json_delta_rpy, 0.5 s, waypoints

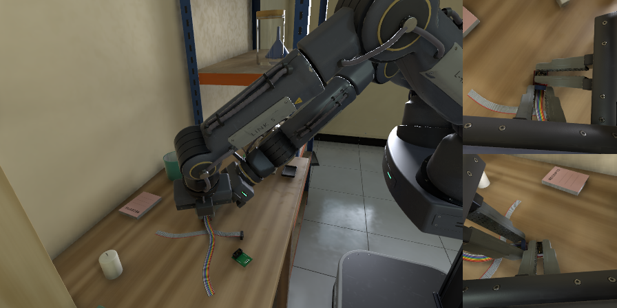R 600 332 818, 67 39 -63, 51 -86 0, 8. L 588 363 832, 22 -36 -91, -86 -51 0, 16. Camera 343 767 1218, 35 -82 -45, -93 -37 -5

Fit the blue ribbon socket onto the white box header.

{"right": {"position": {"x": 0.0, "y": 0.0, "z": -1.1}, "rotation": {"roll": 0.0, "pitch": 0.1, "yaw": 0.0}, "grip": 0.06}, "left": {"position": {"x": -0.1, "y": -0.1, "z": -8.2}, "rotation": {"roll": -0.1, "pitch": 0.0, "yaw": -0.1}, "grip": 0.07}}
